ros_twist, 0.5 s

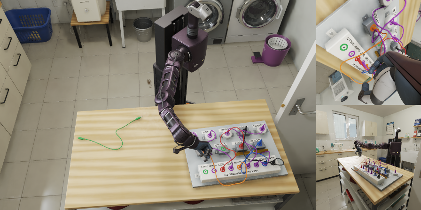R 592 -496 185, 91 -7 -42, -22 76 -61, 13, tips 14 22 90, 14 57 91, 5 37 62, -8 34 56, -18 33 50. Base. Camera 882 -1085 1427, -44 42 -79, 71 70 -3

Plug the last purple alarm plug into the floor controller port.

twist: {linear: {x: -0.003, y: -0.002, z: 0.000}, angular: {x: 0.00, y: 0.00, z: 0.00}}
gripper: {position: 0.013}
thumb: {thumb_x: 0.000, thumb_y: 0.000, thumb_z: 0.000}
index: {index_x: 0.000, index_y: 0.000, index_z: 0.000}
middle: {middle_x: 0.000, middle_y: 0.000, middle_z: 0.000}
ring: {ring_x: 0.000, ring_y: 0.000, ring_z: 0.000}
little: {little_x: 0.000, little_y: 0.000, little_z: 0.000}
cmd_vel: {linear: {x: -0.115, y: -0.120}, angular: {z: 0.000}}
